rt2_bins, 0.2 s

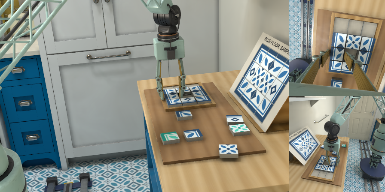R 651 636 54, 0 0 -100, 100 -1 0, 69. Camera 420 -867 667, 7 92 -38, 99 -11 -8

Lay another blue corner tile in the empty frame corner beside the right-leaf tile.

0 128 128 134 128 128 128 155
